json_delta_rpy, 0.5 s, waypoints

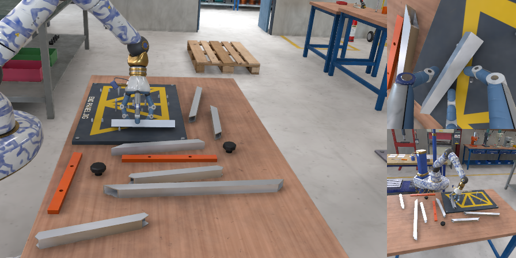R 455 -226 42, -29 -25 -92, 70 60 -39, 56, tips 0 -36 147, 31 18 146, -31 18 147. Base. Camera -504 -1075 604, 76 49 -42, 56 -82 6

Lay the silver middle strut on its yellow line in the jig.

{"arm": {"position": {"x": -2.0, "y": -2.4, "z": -2.0}, "rotation": {"roll": 0.0, "pitch": -0.1, "yaw": 0.0}, "thumb": {"thumb_x": 0.0, "thumb_y": 0.1, "thumb_z": -0.1}, "index": {"index_x": 0.0, "index_y": 0.2, "index_z": -0.1}, "middle": {"middle_x": 0.3, "middle_y": -0.6, "middle_z": -0.2}}, "base": {"forward": 0.1, "left": 0.0, "turn_left": 0.0}}
